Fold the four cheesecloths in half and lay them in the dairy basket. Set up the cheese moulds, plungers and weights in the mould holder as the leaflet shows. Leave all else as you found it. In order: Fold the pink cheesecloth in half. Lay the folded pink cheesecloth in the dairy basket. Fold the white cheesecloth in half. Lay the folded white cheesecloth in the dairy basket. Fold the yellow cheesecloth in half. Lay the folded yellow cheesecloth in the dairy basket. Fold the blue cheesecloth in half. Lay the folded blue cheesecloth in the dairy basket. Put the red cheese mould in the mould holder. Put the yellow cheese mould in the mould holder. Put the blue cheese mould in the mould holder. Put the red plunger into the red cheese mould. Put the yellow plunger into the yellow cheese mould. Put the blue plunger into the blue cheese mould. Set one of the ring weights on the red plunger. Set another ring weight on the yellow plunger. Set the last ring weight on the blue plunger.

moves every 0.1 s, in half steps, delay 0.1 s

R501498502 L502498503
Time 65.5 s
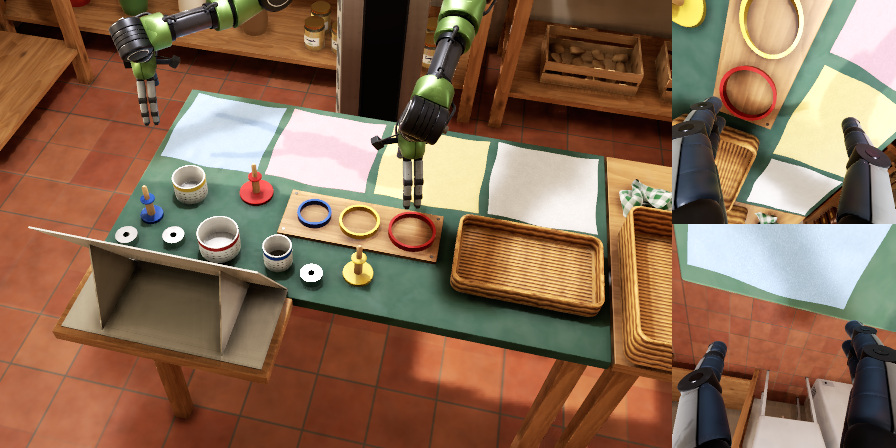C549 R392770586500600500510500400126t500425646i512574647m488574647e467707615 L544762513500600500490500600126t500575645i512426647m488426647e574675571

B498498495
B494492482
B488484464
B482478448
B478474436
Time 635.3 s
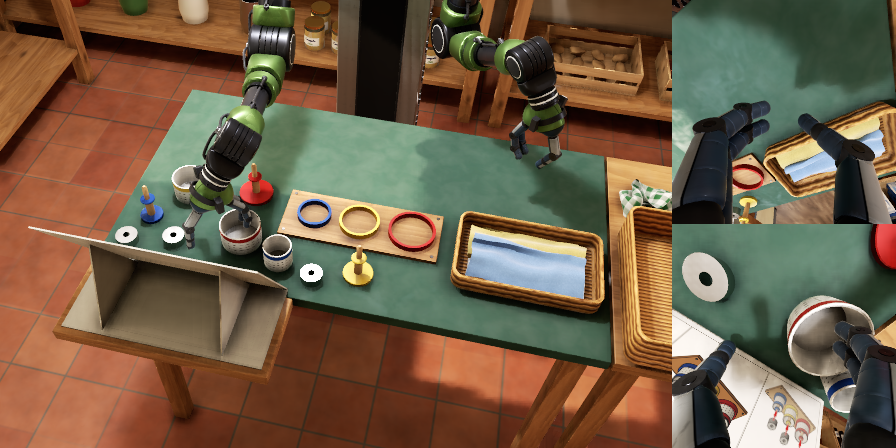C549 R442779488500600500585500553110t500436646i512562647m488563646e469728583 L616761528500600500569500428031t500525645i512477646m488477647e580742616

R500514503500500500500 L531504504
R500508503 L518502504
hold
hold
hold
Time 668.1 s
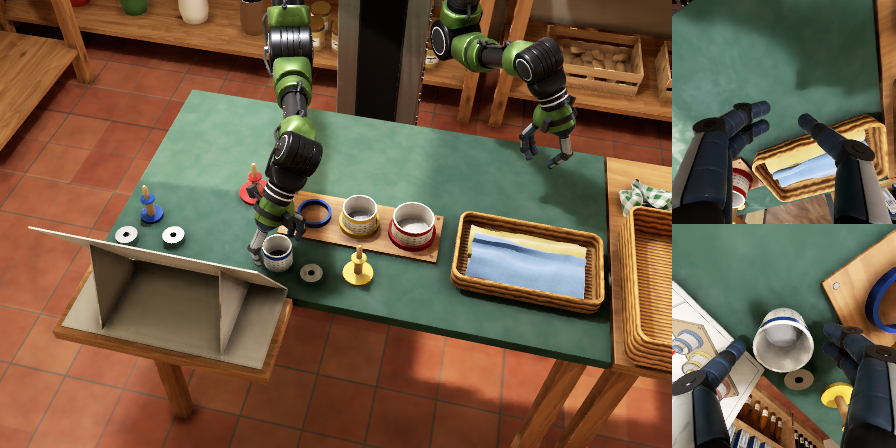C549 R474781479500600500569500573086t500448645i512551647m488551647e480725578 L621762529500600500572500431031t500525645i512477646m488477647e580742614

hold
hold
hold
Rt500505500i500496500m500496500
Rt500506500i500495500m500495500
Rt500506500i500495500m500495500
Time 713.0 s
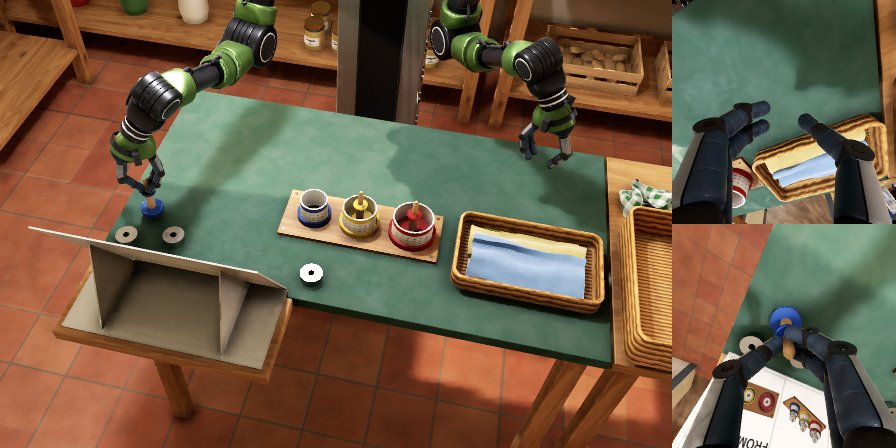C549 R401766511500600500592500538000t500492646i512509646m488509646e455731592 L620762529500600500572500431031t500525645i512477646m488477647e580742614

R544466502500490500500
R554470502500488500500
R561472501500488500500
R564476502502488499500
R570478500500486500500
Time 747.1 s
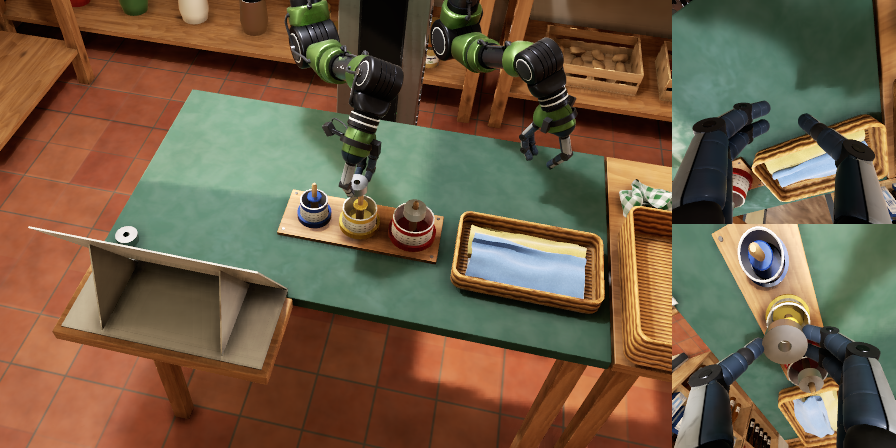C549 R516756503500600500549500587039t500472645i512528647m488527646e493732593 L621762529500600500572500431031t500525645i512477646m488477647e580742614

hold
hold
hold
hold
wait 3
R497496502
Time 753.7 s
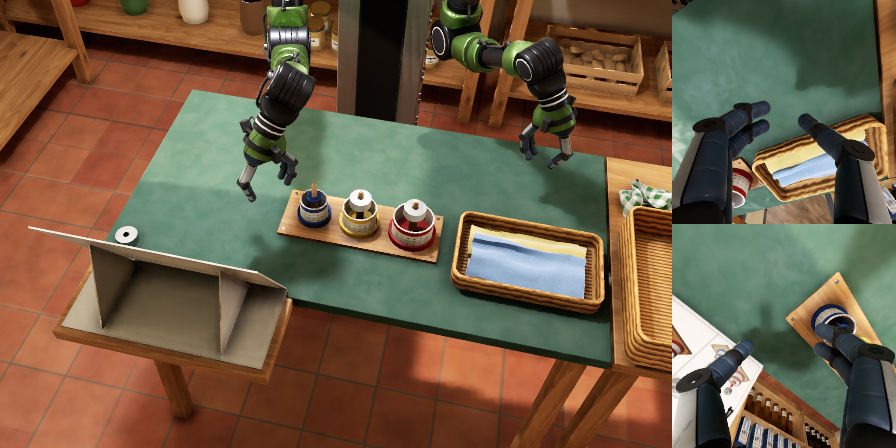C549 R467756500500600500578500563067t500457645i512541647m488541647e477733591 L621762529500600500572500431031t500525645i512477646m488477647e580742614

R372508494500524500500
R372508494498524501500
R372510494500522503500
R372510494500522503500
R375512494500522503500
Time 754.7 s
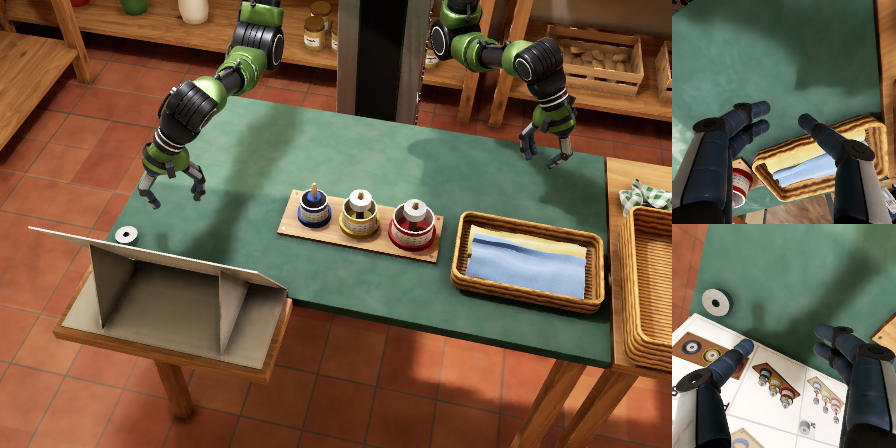C549 R419761496501600501593499537067t500457645i512542647m488541647e460727582 L621762529500600500572500431031t500525645i512477646m488477647e580742614

R408534494498516501500
R415536494498514501500
R424538495498512501500
R431540495498512501500
R440542497498510501500
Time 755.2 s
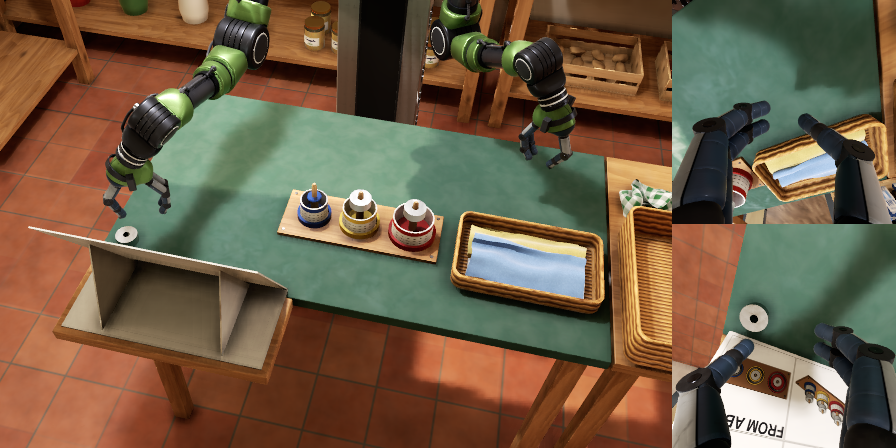C549 R401769494501600500596499527067t500457645i512542647m488541647e452721578 L620762529500600500572500431031t500525645i512477646m488477647e580742614

R448544497498510501500
R459546499
R469548498
R483548500
R491546502500502500500
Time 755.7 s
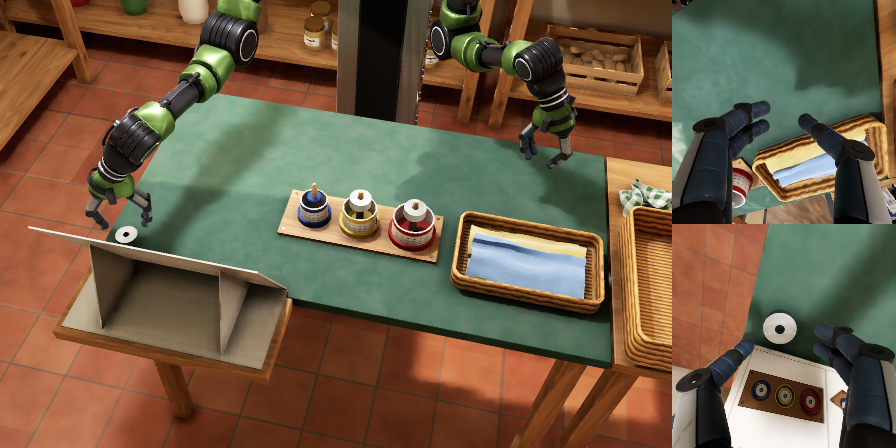C549 R391778493500600500598500521067t500457645i512542647m488541647e446717574 L620762529500600500572500431031t500525645i512477646m488477647e580742614

R498542501
R500536503
R501528502
R501522502
R501514502
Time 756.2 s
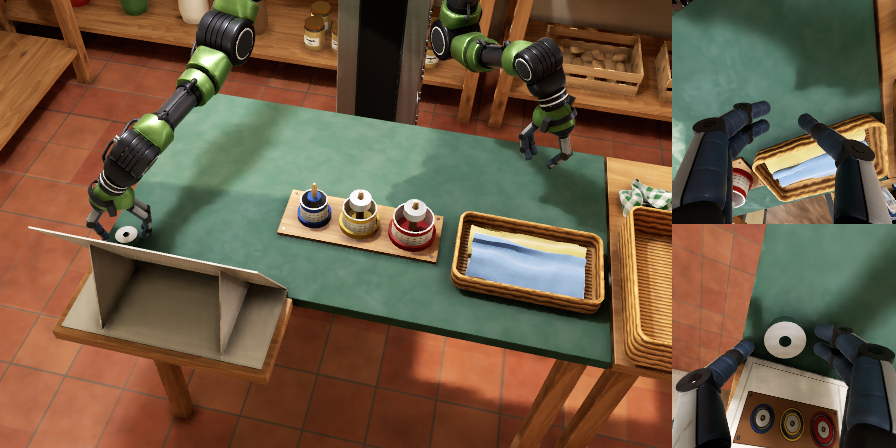C549 R389786493501600500598499520067t500457645i512542647m488541647e445715573 L620762529500600500572500431031t500525645i512477646m488477647e580742614

hold
hold
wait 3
R502498503
R504498502
hold
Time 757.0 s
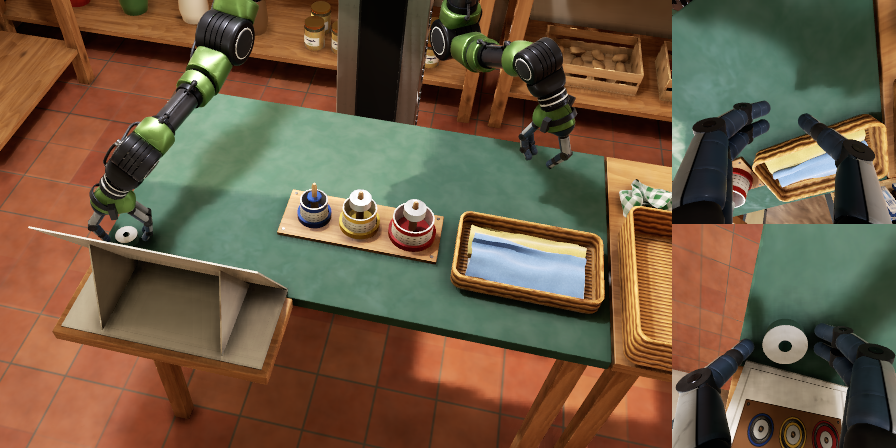C549 R389788493500600500598499520067t500457645i512542647m488541647e445714572 L620762529500600500572500431031t500525645i512477646m488477647e580742614

hold
hold
Rt500504500i500496500m500496500
Rt500505500i500495500m500495500
Rt500505500m500495500
Rt500505500i500495500m500495500
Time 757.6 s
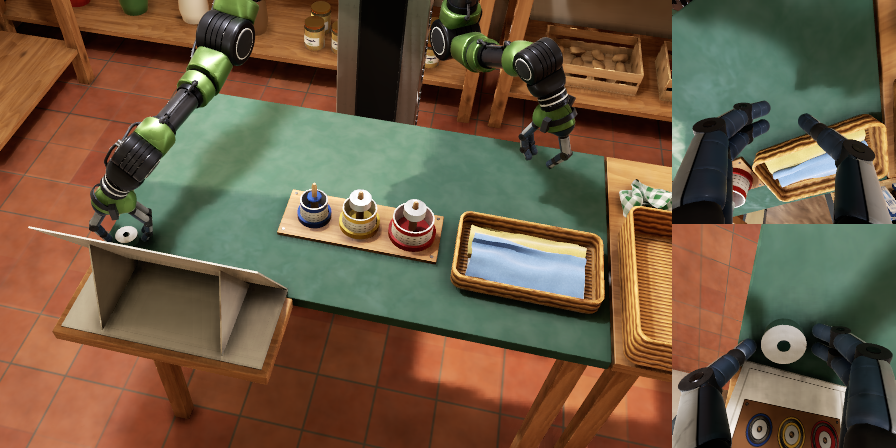C549 R390788493501600500598499520062t500460645i512539647m488538647e445714572 L620762529500600500572500431031t500525645i512477646m488477647e580742614

Rt500505500i500495500m500495500
Rt500505500i500495500m500495500
Rt500505500i500495500m500495500
Rt500505500i500494500m500495500
Rt500505500i500494500m500495500
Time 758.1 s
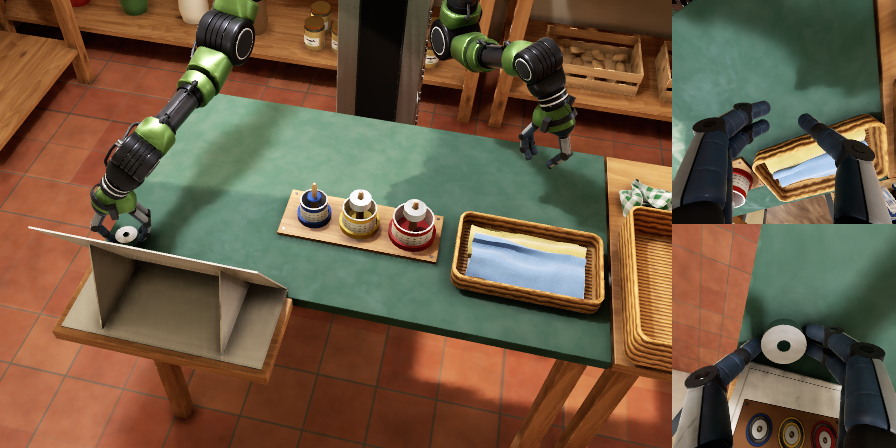C549 R390788493501600500598499520046t500468645i512532647m488531647e445714572 L620762529500600500572500431031t500525645i512477646m488477647e580742614

Rt500499500i500494500m500495500
Ri500498500m500499500
Rt500507499i500495499m500495499
Rt500515497i500492498m500491498
Rt500519494i500488496m500488496
Rt500517495
Rt500517495i500486496m500486496
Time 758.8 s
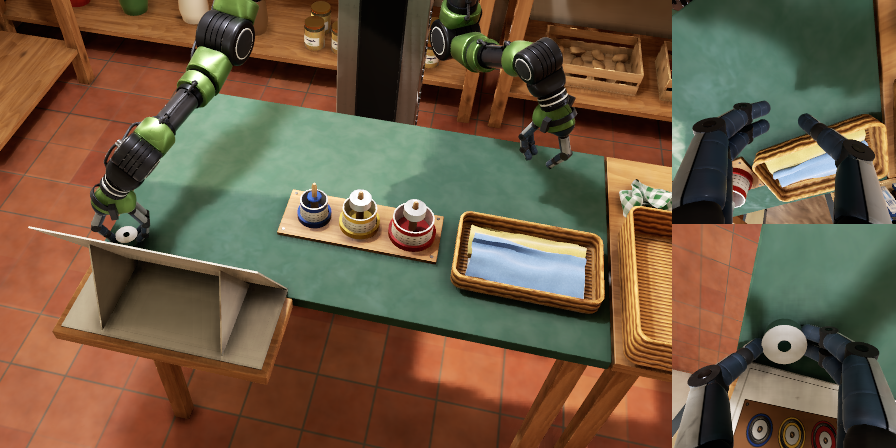C549 R390788493501600500598499520040t500471645i512527647m488528647e445714572 L620762529500600500572500431031t500525645i512477646m488477647e580742614

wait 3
R501488502
R502476503
R501464504
R502456506
R504448505
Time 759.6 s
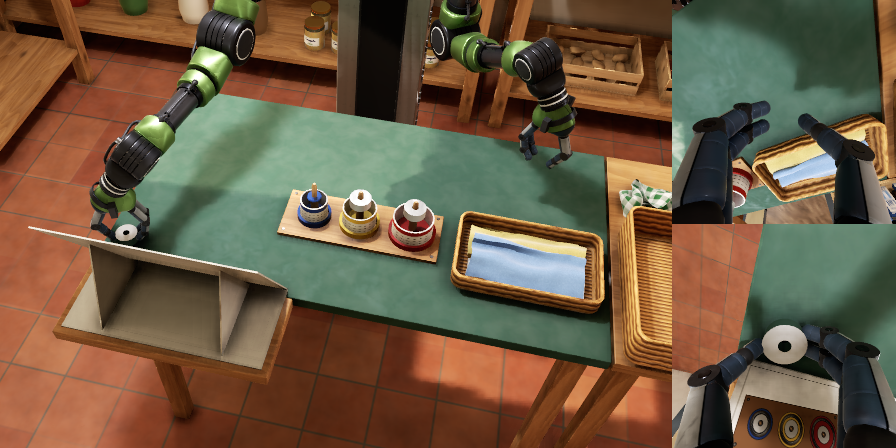C549 R390787493501600500598499520039t500471645i512527647m488528646e445715573 L620762529500600500572500431031t500525645i512477646m488477647e580742614

R509444508501498502500
R522444509500496500500
R534446512500494500500
R548448511500490500500
R560452513500488500500
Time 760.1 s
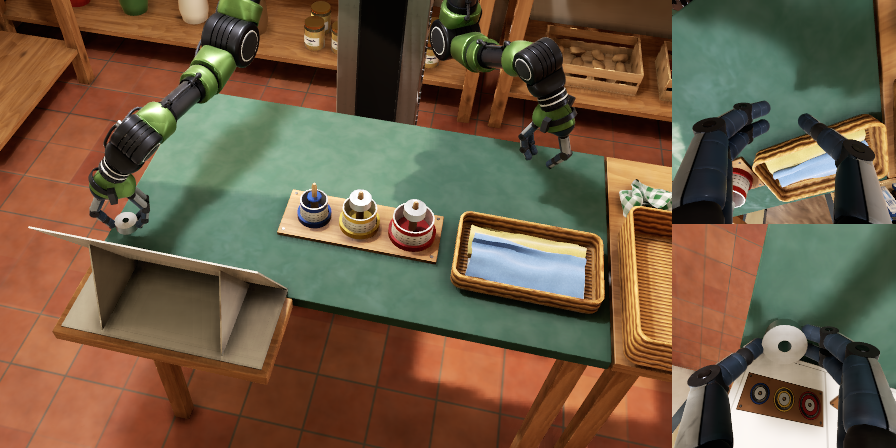C549 R392776494500600500598500522039t500471645i512527647m488528646e448718576 L620762529500600500572500431031t500525645i512477646m488477647e580742614

R568454511500486500500
R575458513500484500500
R584460515500482500500
R589462515500480500500
R598464517500480500500
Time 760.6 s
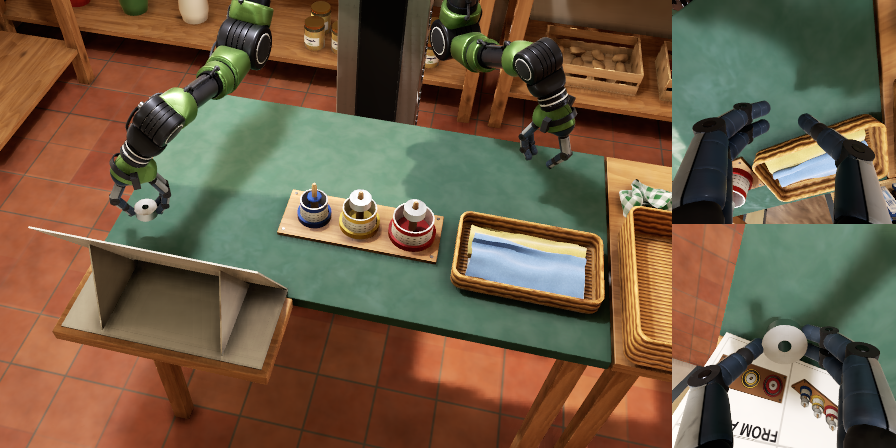C549 R405768496500600500595500531039t500471645i512527647m488528646e455725581 L620762529500600500572500431031t500525645i512477646m488477647e580742614

R603466517502478499500
R606468518502478499500
R607470519502476499500
R607472519500476500500
R607474519500476500500
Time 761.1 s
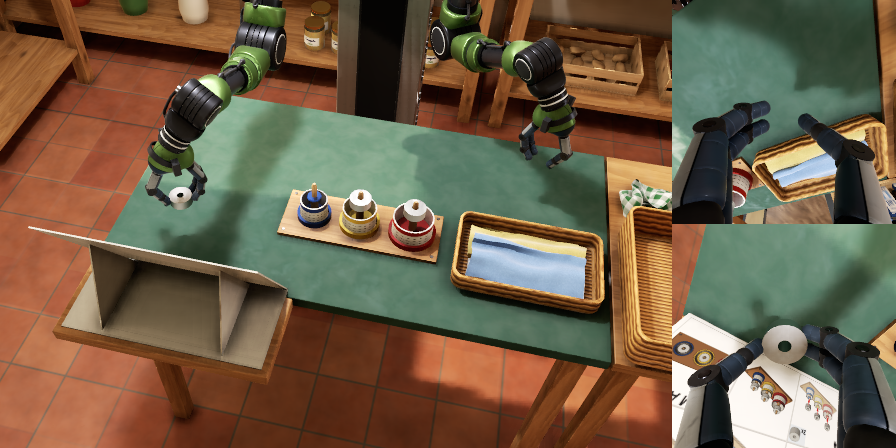C549 R425762499500600500590500544039t500471645i512527647m488528646e463730587 L620762529500600500572500431031t500525645i512477646m488477647e580742614

R607476519499476498500
R607478519502476499500
R606478518502474499500
R604482519502476499500
R600484517499476498500
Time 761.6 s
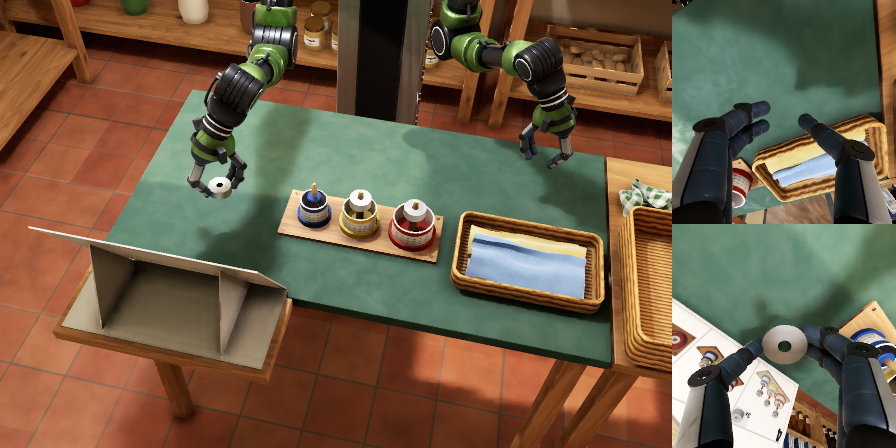C549 R446758503499600500581500559039t500471645i512527647m488528646e470733593 L621762529500600500572500431031t500525645i512477646m488477647e580742614

R596486518499478498500
R590486517500478500500
R586488515500478500500
R581490514502480499500
R578494514502482499500
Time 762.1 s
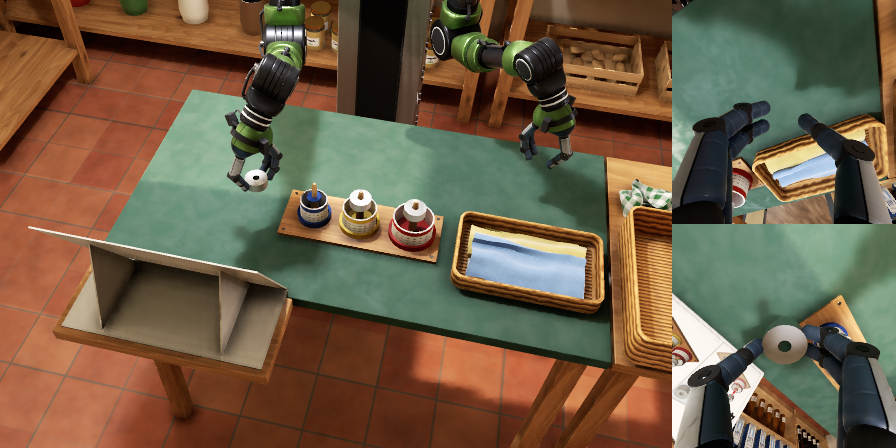C549 R464755505499600500571501570039t500471645i512527647m488528646e476735597 L621762529500600500572500431031t500525645i512477646m488477647e580742614

R572496513502484499500
R568498514499484498500
R564498512499484498500
R558500511499486498500
R553504510500488500500
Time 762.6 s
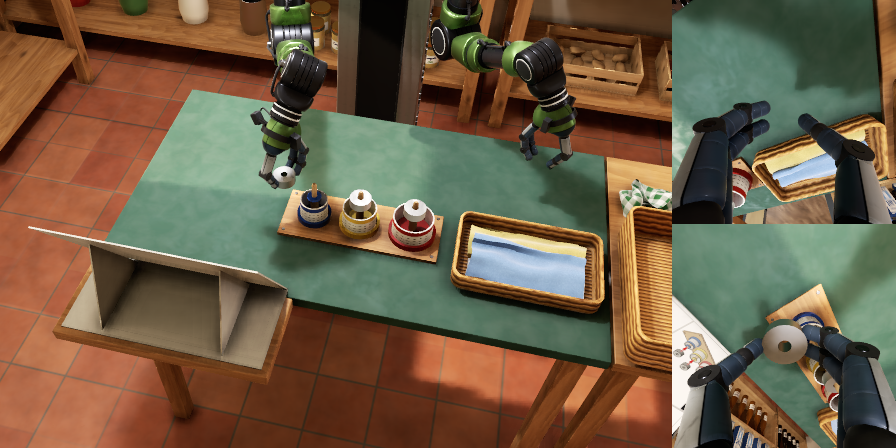C549 R479755507500600500562500578039t500471645i512527647m488528646e480736599 L621762529500600500572500431031t500525645i512477646m488477647e580742614

R549506508500488500500
R544508509500490500500
R539508508500490500500
R533508508502492499500
R530506507499492498500
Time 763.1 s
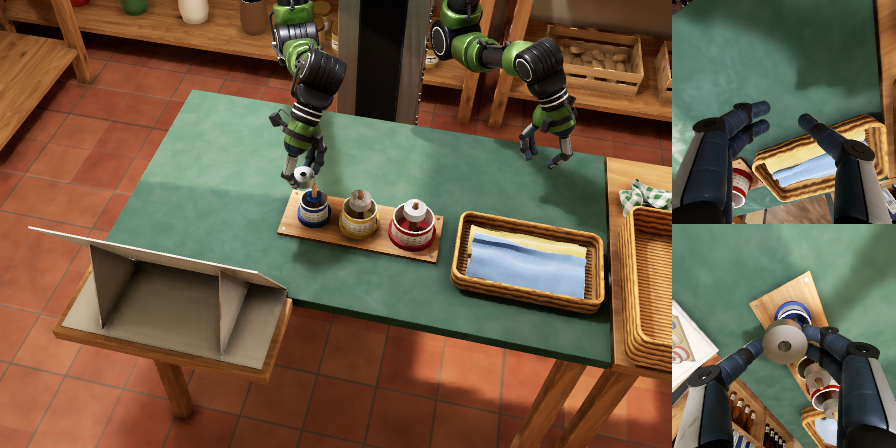C549 R489756509499600500556500583039t500471645i512527647m488528646e482736600 L621762529500600500572500431031t500525645i512477646m488477647e580742614

R525504506499494498500
R521504504499494498500
hold
hold
hold
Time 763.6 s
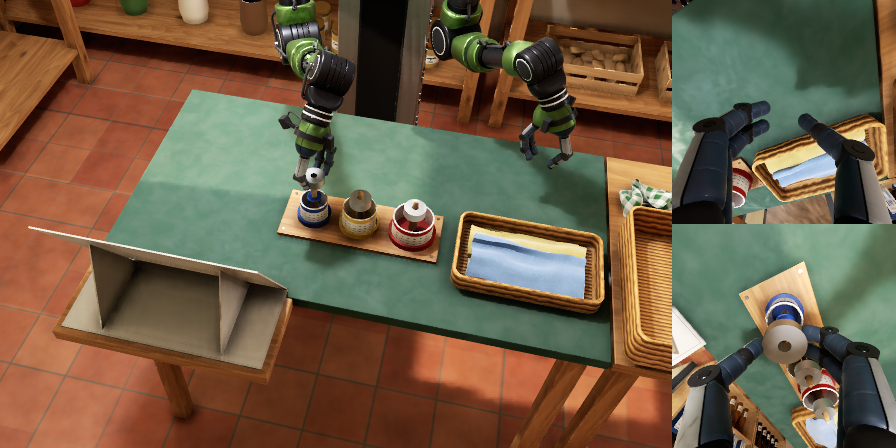C549 R494758509500600500552500585039t500471645i512527647m488528646e483737601 L621762529500600500572500431031t500525645i512477646m488477647e580742614

R500496503500500500500
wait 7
R497500502
R495502504
R495504504
R498506504
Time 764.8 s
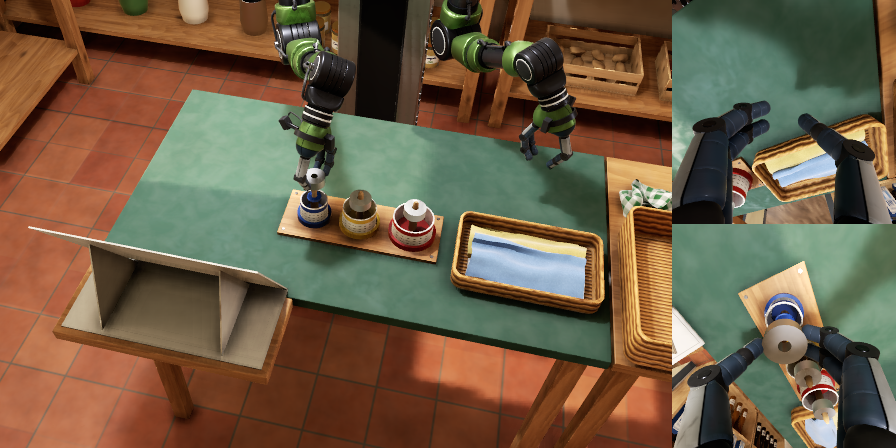C549 R493758510500600500552500585039t500471645i512527647m488528646e483737601 L621762529500600500572500431031t500525645i512477646m488477647e580742614

R498508504
R500510503
R500512503
R500514503
R500516503
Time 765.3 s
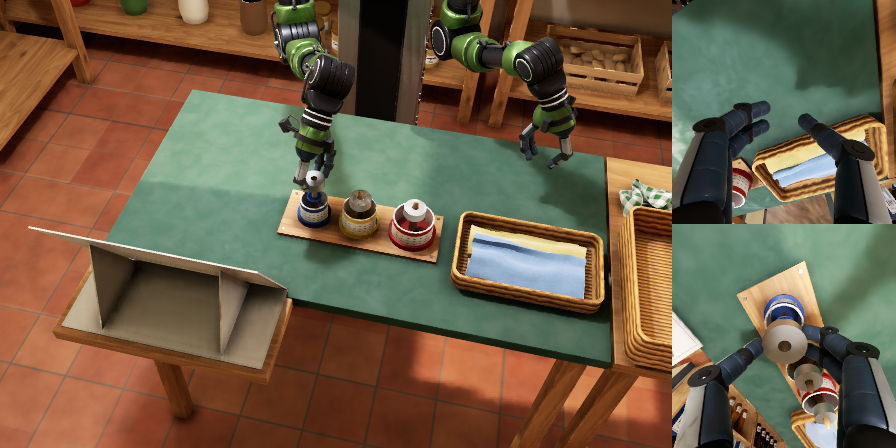C549 R493761510500600500552500585039t500471645i512527647m488528646e483737602 L621762529500600500572500431031t500525645i512477646m488477647e580742614

R500516503
R500516503
R498518501
R498518501
R497518502
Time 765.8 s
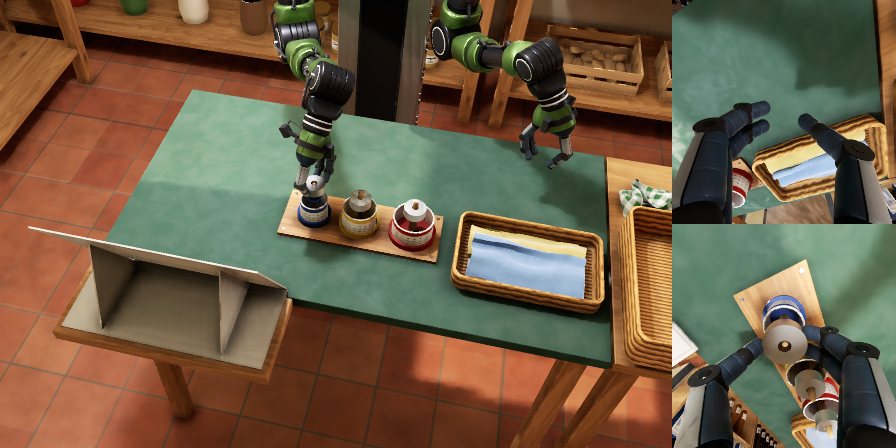C549 R493764510500600500552500585039t500471645i512527647m488528646e482737604 L621762529500600500572500431031t500525645i512477646m488477647e580742614

R498518504
R500518503
R500516503
R500514503
R500510503
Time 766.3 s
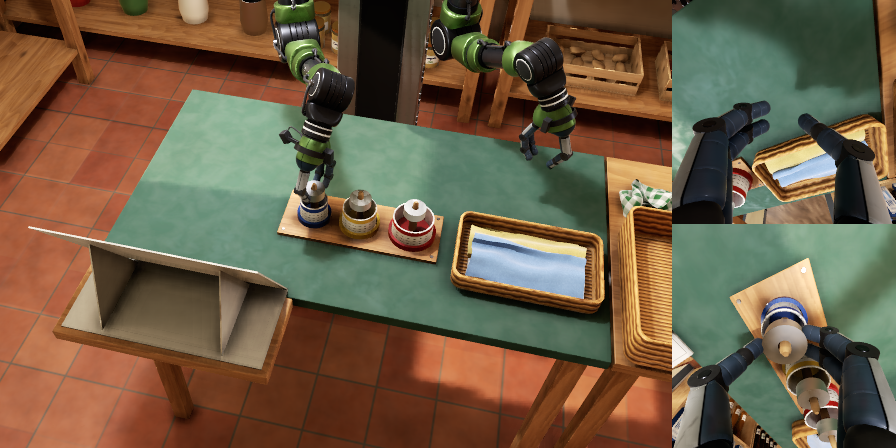C549 R493769510500600500552500585039t500471645i512527647m488528646e482738605 L621762529500600500572500431031t500525645i512477646m488477647e580742614

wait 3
R498502501t500508498i500493498m500493498
Rt500501500i500499500m500499500
Rt500499500i500501500m500501500
Rt500497500i500503500m500503500
Rt500496500i500504500m500504500
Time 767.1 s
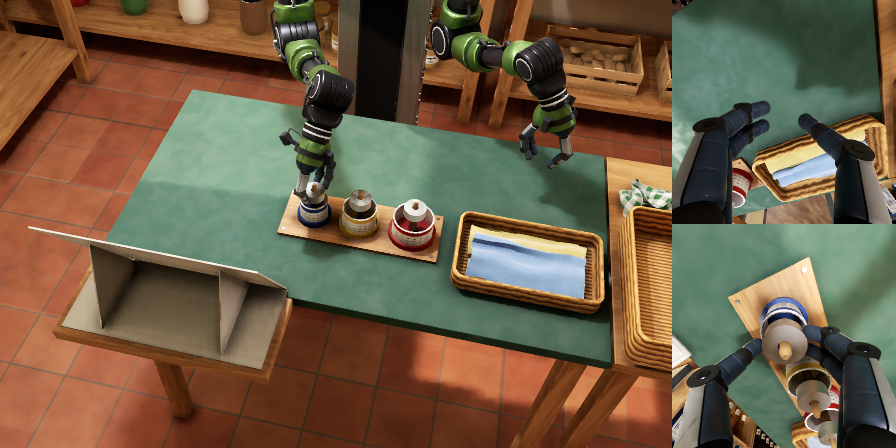C549 R493770510500600500552500585042t500470645i512528647m488529646e482738605 L621762529500600500572500431031t500525645i512477646m488477647e580742614

Rt500492500i500509500m500508500
Rt500490500i500511500m500511500
hold
Rm500505500
hold
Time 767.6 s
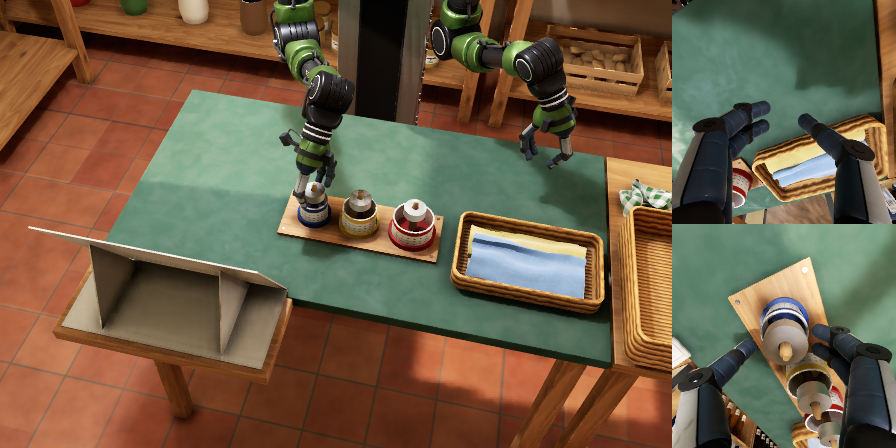C549 R493770510500600500552500585063t500459645i512539647m488540646e482738605 L621762529500600500572500431031t500525645i512477646m488477647e580742614

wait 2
R500488503
R500478503
R500466503
R500458503
R500450503
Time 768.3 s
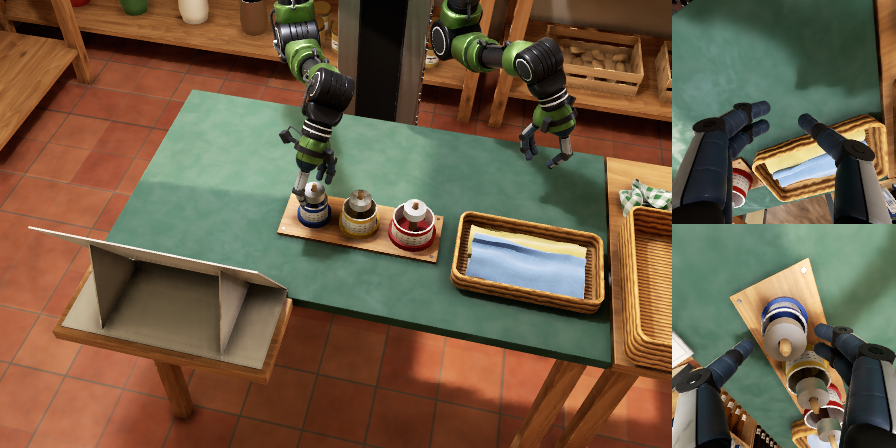C549 R493768510500600500552500585066t500458645i512541647m488541646e482738605 L621762529500600500572500431031t500525645i512477646m488477647e580742614

R497444502
R486444511500502500500
R473446520500506500500
R457452533500510500500
R446462541500512500500
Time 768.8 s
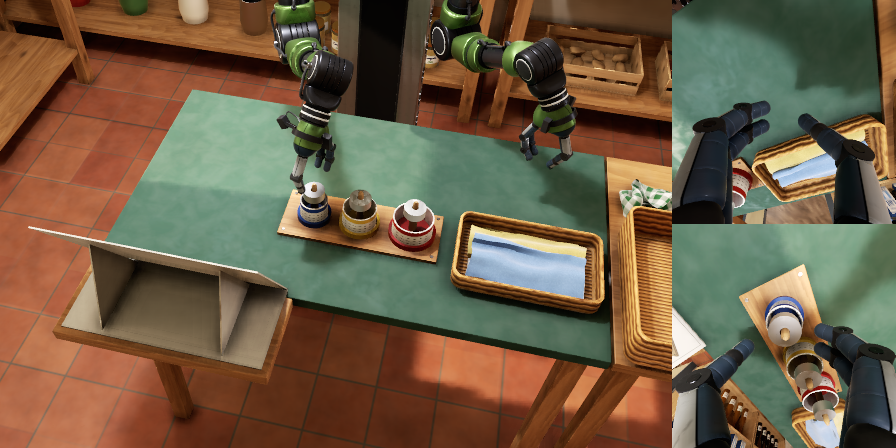C549 R492757511500600500553500585066t500458645i512541647m488541646e482737602 L621762529500600500572500431031t500525645i512477646m488477647e580742614

R436472551501514502500
R428482557501516502500
R424490562501518502500
R421494565500518500500
R421496565500518500500
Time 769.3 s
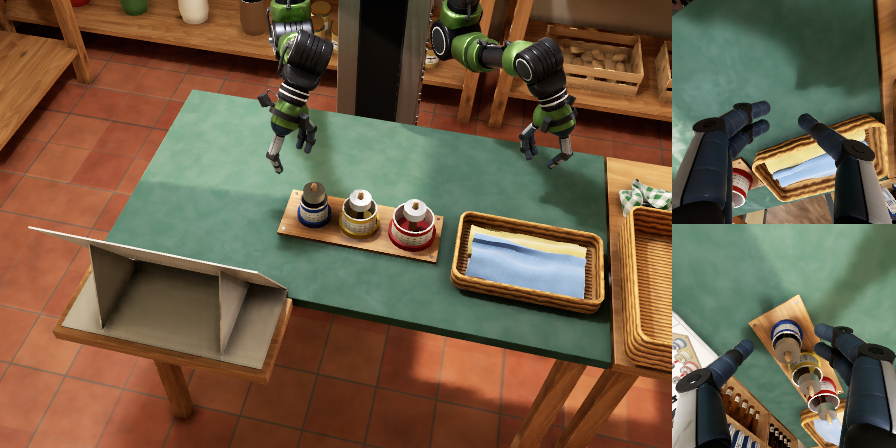C549 R480752520500600500561500580066t500458645i512541647m488541646e479739608 L621762529500600500572500431031t500525645i512477646m488477647e580742614

R424498565500518500500
R427498563500516500500
R433500561501516502500
R438498557501514502500
R443500553501514502500
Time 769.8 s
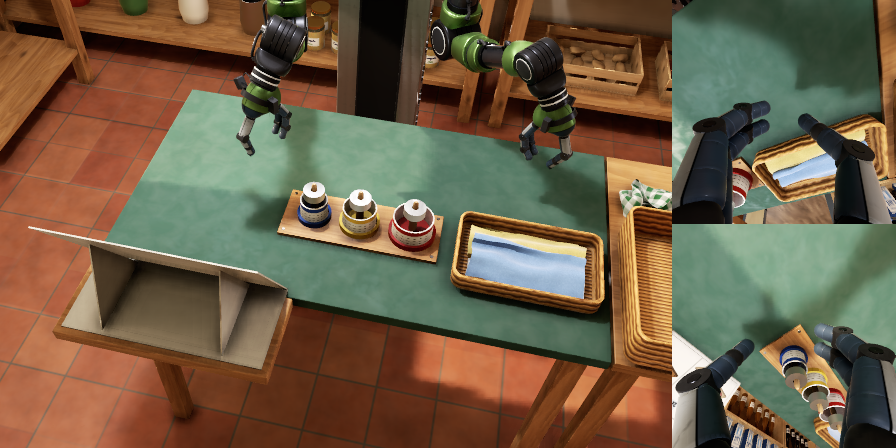C549 R465752532500600500569500572066t500458645i512541647m488541646e476741618 L621762529500600500572500431031t500525645i512477646m488477647e580742614

R446498551500512500500
R449498546500512500500
R454498542500512500500
R457498540501510502500
R462500536501510502500
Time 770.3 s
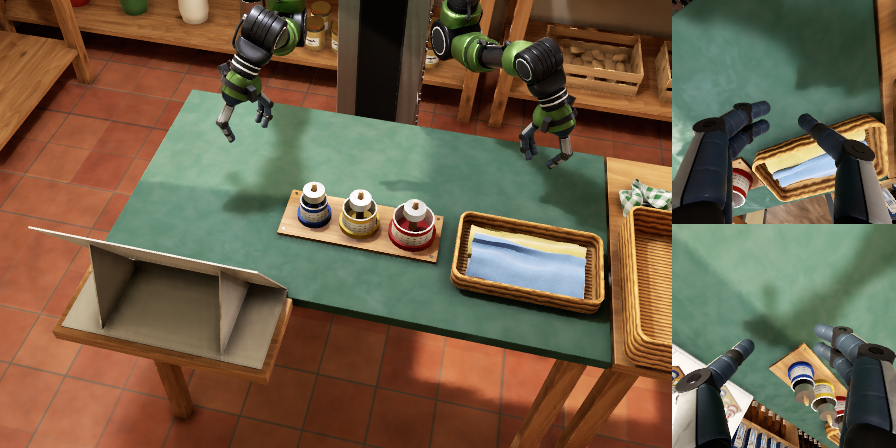C549 R454751541500600500575500566066t500458645i512541647m488541646e475742625 L621762529500600500572500431031t500525645i512477646m488477647e580742614

R465500534501508502500
R470500530500508500500
R475500526500506500500
R478500521
R483498518500504500500
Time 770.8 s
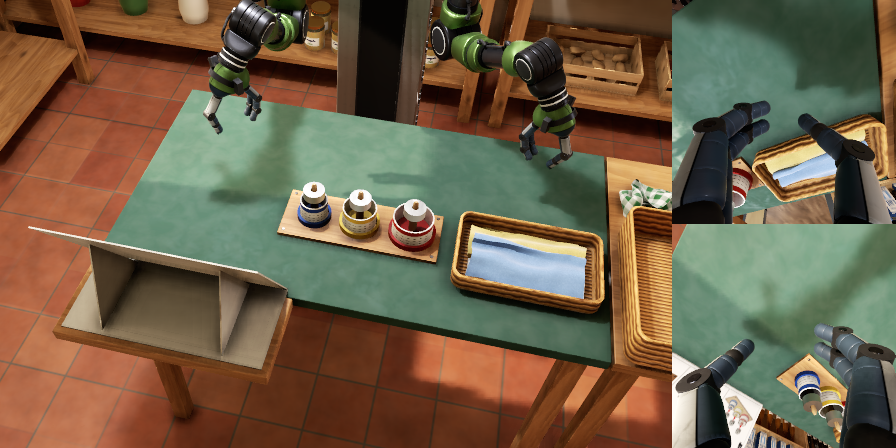C549 R448752547500600500579500561066t500458645i512541647m488541646e475742630 L621762529500600500572500431031t500525645i512477646m488477647e580742614

R488498511
hold
hold
hold
R500500503
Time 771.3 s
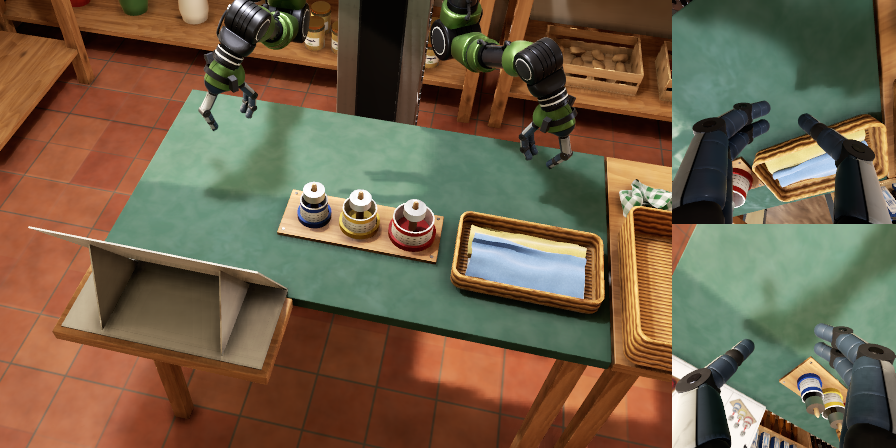C549 R445752549500600500580500560066t500458645i512541647m488541646e475742631 L621762529500600500572500431031t500525645i512477646m488477647e580742614

hold
hold
hold
hold
hold
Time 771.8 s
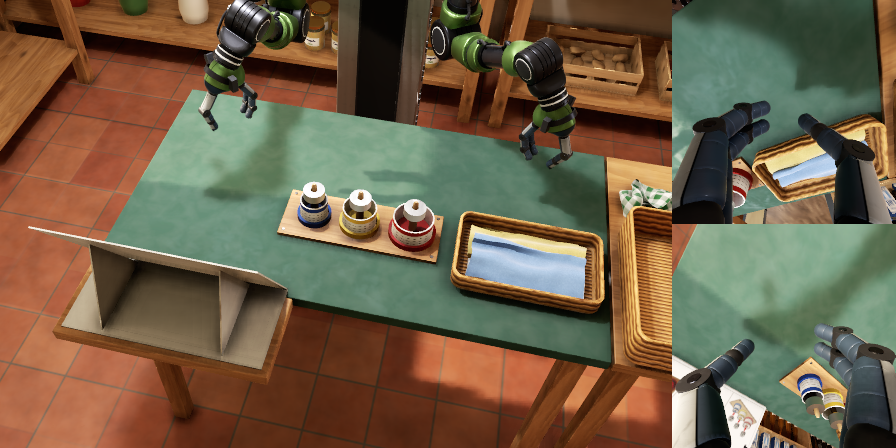C549 R445752549500600500580500560066t500458645i512541647m488541646e475742631 L621762529500600500572500431031t500525645i512477646m488477647e580742614

hold
hold
hold
hold
hold
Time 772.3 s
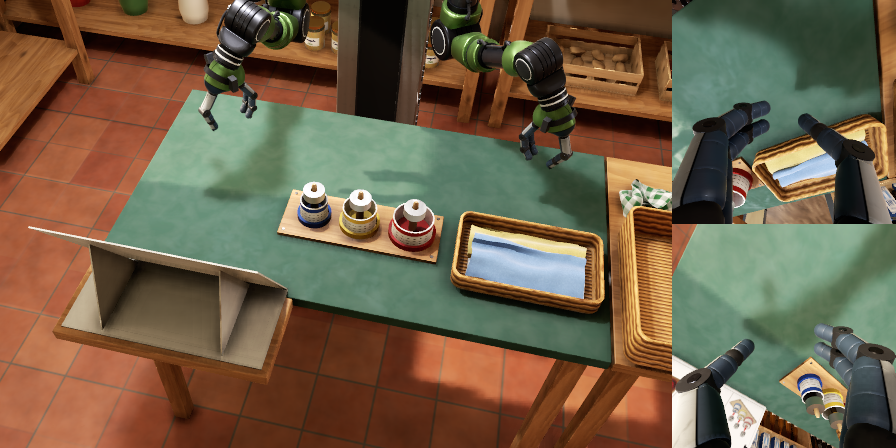C549 R445752549500600500580500560066t500458645i512541647m488541646e475742631 L621762529500600500572500431031t500525645i512477646m488477647e580742614

done
